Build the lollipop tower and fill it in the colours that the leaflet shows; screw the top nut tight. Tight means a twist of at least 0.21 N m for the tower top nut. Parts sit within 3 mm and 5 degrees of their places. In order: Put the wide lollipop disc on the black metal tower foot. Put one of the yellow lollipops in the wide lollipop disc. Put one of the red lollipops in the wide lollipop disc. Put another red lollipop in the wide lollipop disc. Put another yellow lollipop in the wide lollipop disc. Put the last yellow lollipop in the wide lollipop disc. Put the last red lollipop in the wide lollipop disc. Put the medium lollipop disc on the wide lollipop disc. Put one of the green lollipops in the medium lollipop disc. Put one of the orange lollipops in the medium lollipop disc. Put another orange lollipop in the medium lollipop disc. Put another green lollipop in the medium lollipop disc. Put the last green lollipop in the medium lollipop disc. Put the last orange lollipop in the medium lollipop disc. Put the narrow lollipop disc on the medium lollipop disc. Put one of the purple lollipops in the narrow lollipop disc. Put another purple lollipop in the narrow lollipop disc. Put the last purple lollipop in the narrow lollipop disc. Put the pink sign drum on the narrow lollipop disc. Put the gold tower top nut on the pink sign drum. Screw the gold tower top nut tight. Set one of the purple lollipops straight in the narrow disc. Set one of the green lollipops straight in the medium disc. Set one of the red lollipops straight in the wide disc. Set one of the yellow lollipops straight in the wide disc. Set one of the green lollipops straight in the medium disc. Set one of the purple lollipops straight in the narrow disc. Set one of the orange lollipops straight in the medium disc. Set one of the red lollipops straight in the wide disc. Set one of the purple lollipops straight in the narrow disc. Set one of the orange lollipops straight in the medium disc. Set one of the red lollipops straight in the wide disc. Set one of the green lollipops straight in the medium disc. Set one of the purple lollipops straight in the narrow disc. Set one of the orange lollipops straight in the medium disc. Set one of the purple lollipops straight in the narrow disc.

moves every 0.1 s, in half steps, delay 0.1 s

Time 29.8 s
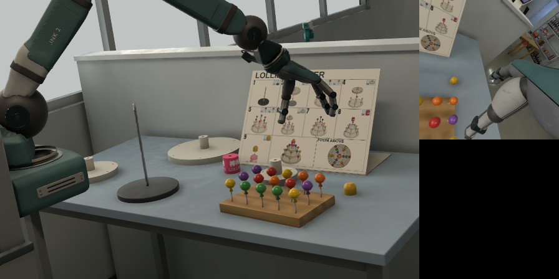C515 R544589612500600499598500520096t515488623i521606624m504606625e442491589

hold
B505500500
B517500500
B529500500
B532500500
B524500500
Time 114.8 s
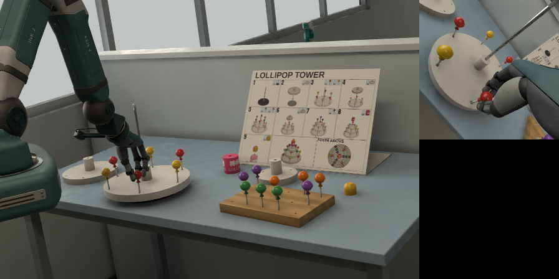C515 R434626660506600498543499590017t515531625i521563625m504563625e408489610

hold
Rt501506498i500496499
Rt500502500i500499500m500499500
Rt500499500i500501500m500501500
Rt500497500i500503500m500504500
Rt500495500i500505500m500506500
Rt500492500i500508500m500508500
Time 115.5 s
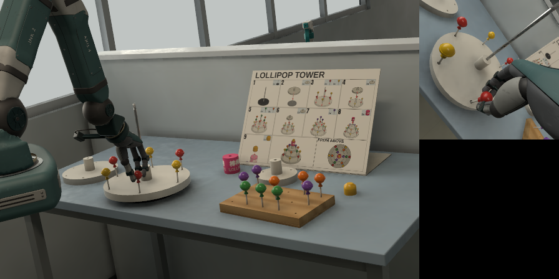C515 R434626660508600497541499591020t515529625i521564625m504564625e408489611

Rt500494500i500506500m500505500
Ri500503500
hold
hold
R500496500
R500484500
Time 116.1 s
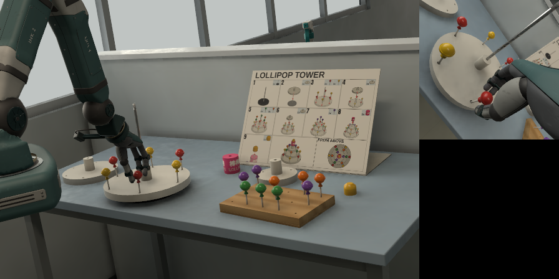C515 R434626660508600497541499591034t515522625i521571625m504571625e408489611

R499468502
R495450503
R488442511503500503500
R474456525506500505500
R458476540509500508500
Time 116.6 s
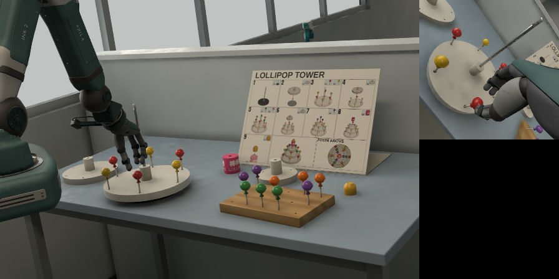C515 R433616661507600499541498591034t515522625i521571625m504571625e403484603

R442492558514502512500
R430502572517504517500
R421508580519506521500
R417510584519506521500
R420510590519506524500
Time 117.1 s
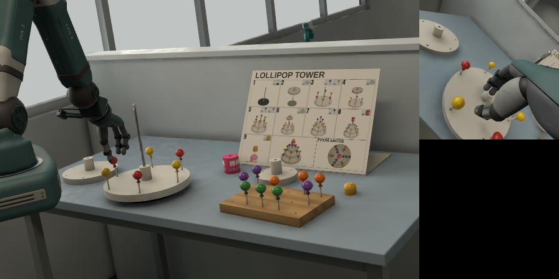C515 R417614677495599511544492589034t515522625i521571625m504571625e397485608

R426510592519510524500
R432510597519512527500
R438510603518512528500
R447510605515514529500
R454512606515516529500
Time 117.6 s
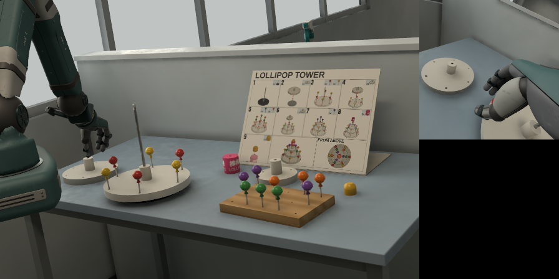C515 R398616704474592528554490583034t515522625i521571625m504571625e392494622

R461512609516516530500
R466512610516516530500
R469510603513516527500
R477510591512514526500
R483514569510512519500
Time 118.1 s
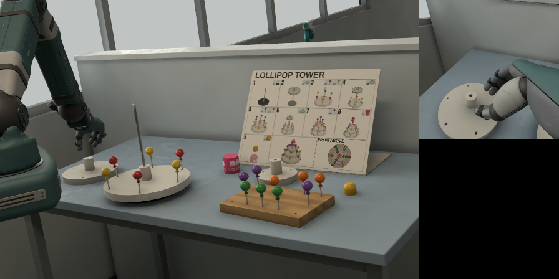C515 R387619733457579544568496573034t515522625i521571625m504571625e389508637

R488518548507508514500
R495524527505504507500
R501526511503502503500
R503518503
hold
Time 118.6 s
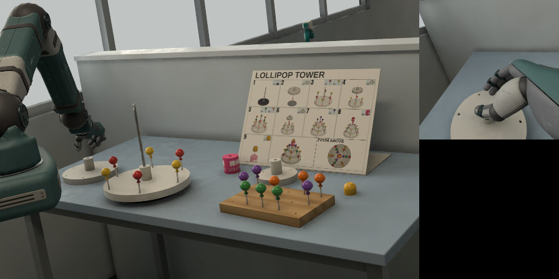C515 R384624745451571551572500569034t515522625i521571625m504571625e388519643

hold
hold
R500500500
hold
hold
R500498500
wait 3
Rt500494500i500506500m500506500
hold
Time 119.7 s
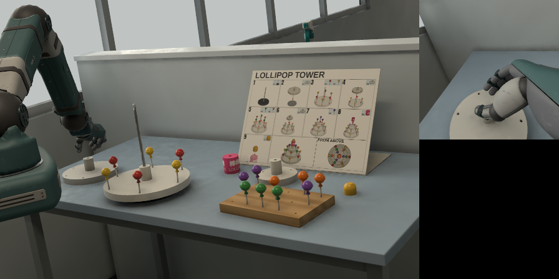C515 R384624745451571551572500569034t515522625i521571625m504571625e388519644

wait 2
Ri500501500
hold
R500506500
R500518500
R500534500
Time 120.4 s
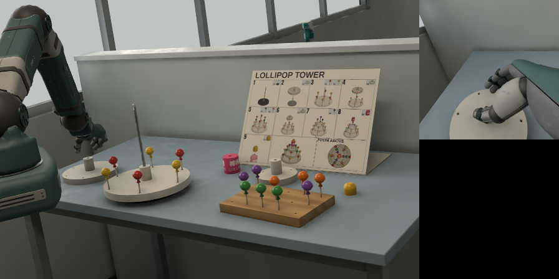C515 R384625745451571551572500569046t515516625i521577625m504577625e388520644

R498550499
R498550499
R500538500
R501522498
hold
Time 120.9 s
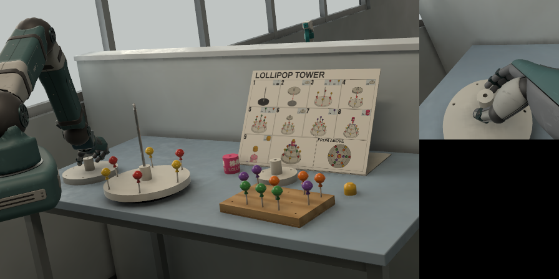C515 R384636745451571551572500569046t515516625i521577625m504577625e388528648

hold
hold
hold
Rt500506500i500495500m500495500
hold
R500500500t500506500i500495500m500495500
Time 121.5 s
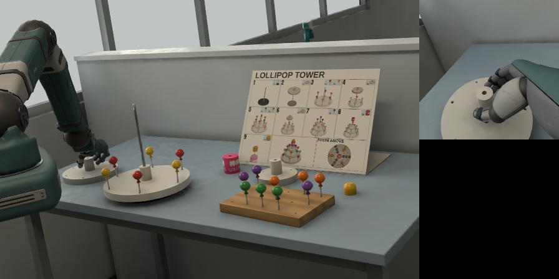C515 R384637745451571551572500569042t515518625i521575625m504575625e388529648

Rt500505500i500495500m500495500
Rt500505500i500495500m500495500
Rt500505500i500495500m500495500
Rt500505500i500495500m500495500
Rt500503500i500500499m500495500
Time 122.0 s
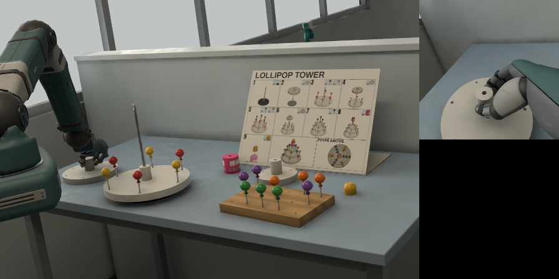C515 R384637745451571551572500569027t515526625i521568626m504567626e388529648

Rt500505498i500497499m500499499
Rt501513496i500492498m500497498
Rt502521493i499487496m500495497
Rt502521493i499486496m500493497
Rt502520494
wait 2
R500480500
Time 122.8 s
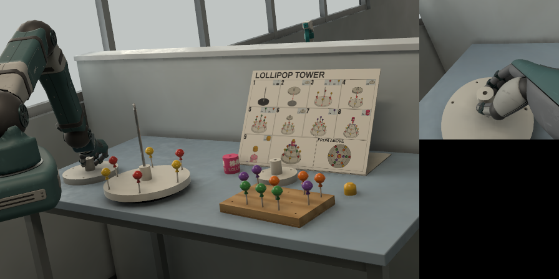C515 R384637745451571551572500569024t515528624i521566625m504567625e388529648

R501460498
R507432492502502501500
R513408485
R526394470500504500500
R538390456499506502500
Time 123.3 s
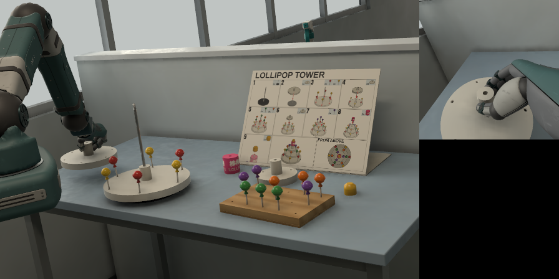C515 R386621743452570552573500568024t515528624i521566625m504567625e388518643

R543392450499508502500
R544392448500508500500
R543394450500508500500
R546394450498508499500
R546394447498510499500
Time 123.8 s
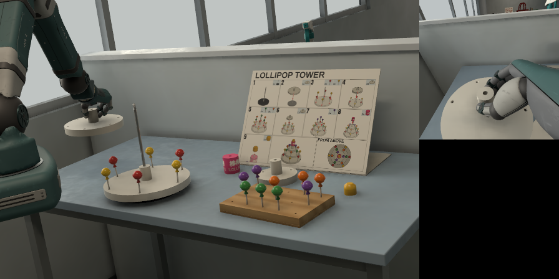C515 R398592730456570556579500562024t515528624i521566625m504567625e391495624

R548394444500510500500
R555404436500512500500
R564420428499514502500
R573442421499518502500
R580462413500520500500
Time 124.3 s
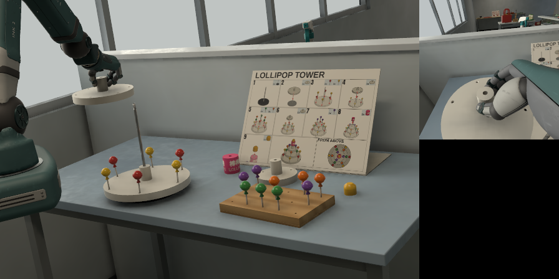C515 R413568713463570561585500552024t515528624i521566625m504567625e391480599

R582480407498522499500
R580494410498522499500
R568502424498520499500
R555506442498516499500
R537516463498510499500
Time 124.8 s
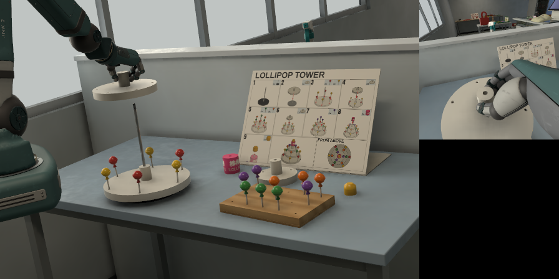C515 R432565691474570567593500536024t515528624i521566625m504566625e390475582

R520524480
R509516492499502502500
hold
R501500498500500500500
R501500498
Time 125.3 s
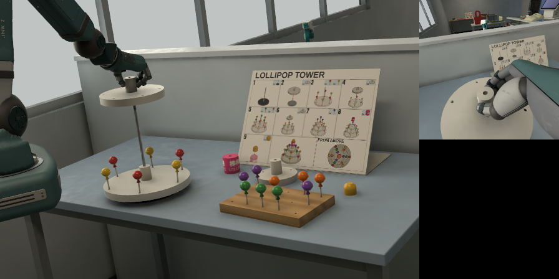C515 R436568687477571567595501532024t515528624i521566625m504567625e390475582

hold
hold
R500506500498498499500
R499514502497496497500
R500514503
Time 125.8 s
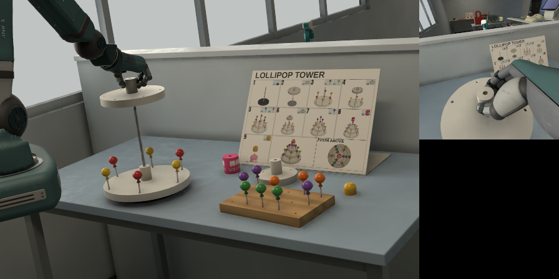C515 R436569687477571566594500533024t515528624i521566625m504567625e391476582

R500510500
R500508500
R500508500
R500510500
R500508497
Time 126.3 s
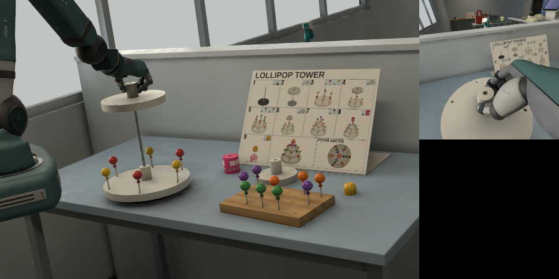C515 R436572688477572566594499534024t515528624i521566625m504567625e392476585

R500504497
hold
hold
hold
R500514500
R500532500498500499500
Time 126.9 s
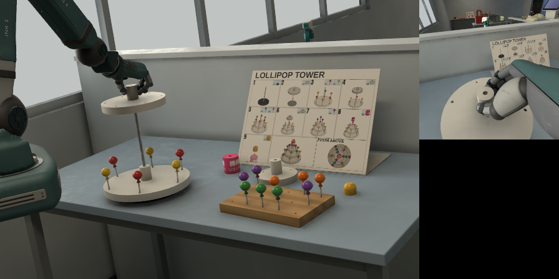C515 R436574688477572566594500534024t515528624i521566625m504567625e392476586

R500552500
R500568500500500500500
R500578500
R501582498t501520494
R500584497
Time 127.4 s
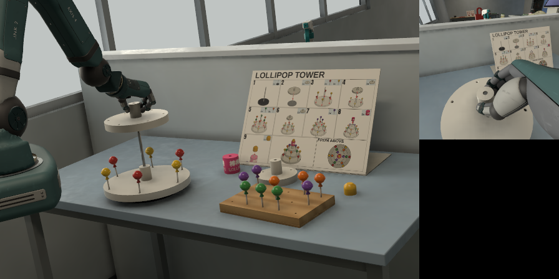C515 R436588688477572565594499534024t515528624i521566625m504567625e399481597

R500582497
R500578500
R500572500
R500556497
R501538498
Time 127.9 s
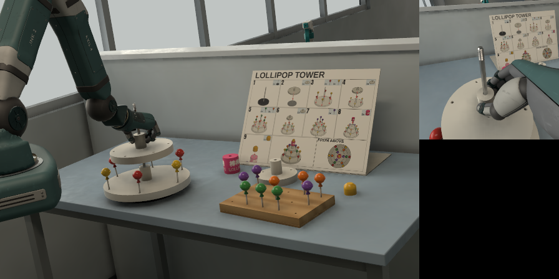C515 R436610688477572565594500534024t514528624i521566625m504567625e408492615

R501526498
R500520497
R500510497
hold
hold
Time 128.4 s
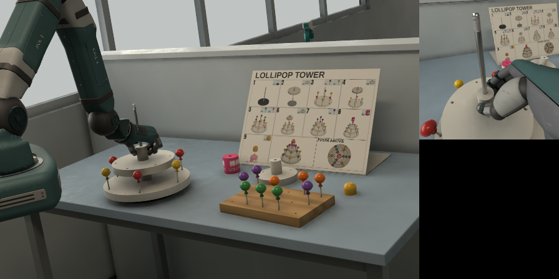C515 R436618688477572565594499534024t514528624i521566625m504567625e411497620

hold
R500502500t501510497i500494498m500497499
Rt499500500i500499500m500499500
Rt500498500i500502500m500502500
Rt500497500i500503500m500503500
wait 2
R500490500t500498500
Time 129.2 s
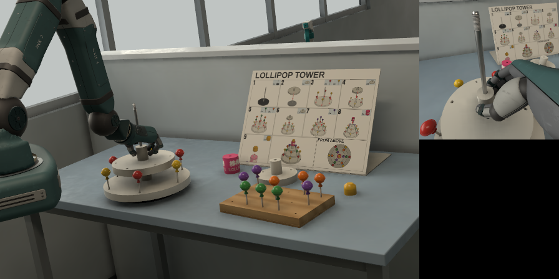C515 R436618688477572565594500534030t515525624i521570625m504570625e411498620

R500474500
R502458494m500501500
R505446488500502500500
R508444478500504500500i500501500
R512454465500506500500t501499500
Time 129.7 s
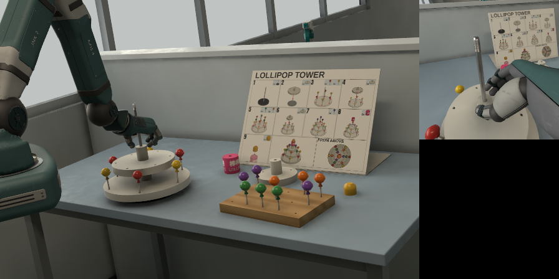C515 R436610687477572565594499533032t514523624i521570625m503571625e408492614

R514462465498506499500
R512464476
R520472480495502496500
R533484471488502492500
R552494455484502488500
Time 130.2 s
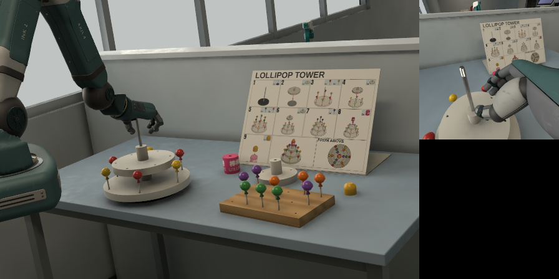C515 R440599679481574565596498529034t515522624i521571625m503571625e404484602

R569496441478502486500
R583498431473502485500
R589502427472502484500
R593508422471502485500
R593516422471500488500
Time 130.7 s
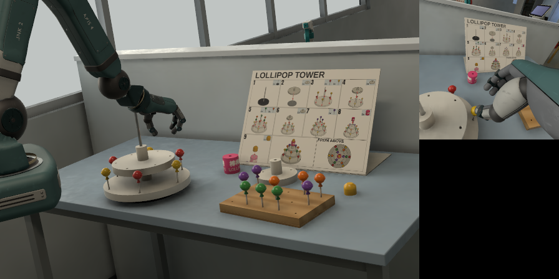C515 R458599663492587548595493529034t515522624i521571625m503571625e406481593

R593524422469500490500
R591534422470498492500
R591540422471498494500
R591546425473496495500
R587550427474496496500
